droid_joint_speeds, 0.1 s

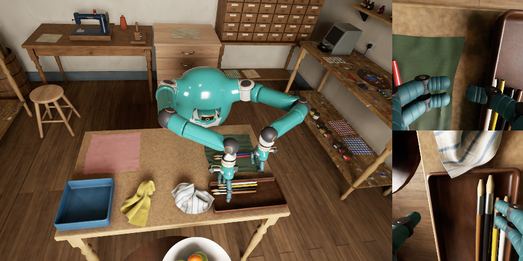R joints 128 34 -88 68 -88 78 63, 643 6 85, 27 0 -96, -96 1 -27, 101, tips 0 -59 145, 12 58 147, -12 59 146. L joints 112 73 -75 107 -81 88 60, 504 206 60, 0 -1 -100, 100 1 0, 18, tips 0 18 129, 12 -17 131, -12 -17 131. Torso joints 370. Base. Camera 1189 -264 1000, -71 14 -69, 13 99 7

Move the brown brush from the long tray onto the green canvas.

[0.00, 0.00, 0.00, -0.01, 0.00, 0.00, 0.00, 0.20, 0.000, 0.000, 0.000, 0.000, 0.000, 0.000, 0.000, 0.000, 0.000, 0.00, -0.28, -0.01, -0.57, -0.06, 0.05, -0.30, 0.86, 0.000, 0.000, 0.000, 0.000, 0.000, 0.000, 0.000, 0.000, 0.000, 0.000, 0.000, 0.000, 0.00]
